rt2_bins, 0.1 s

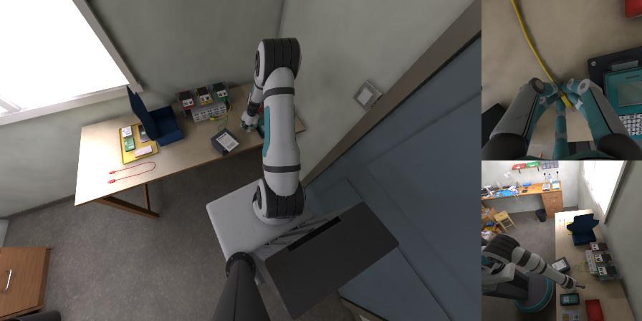R 588 -183 869, 17 5 -98, -95 -27 -17, 17, tips 0 -15 146, 14 -5 146, 11 12 147, -12 13 147, -14 -5 146. Base. Camera 0 157 1692, 41 -21 -89, -44 -90 0

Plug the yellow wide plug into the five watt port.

0 128 128 128 128 128 128 230 128 128 128 128 128 128 128 128 128 129 129 128 128 128 128 128 128 128
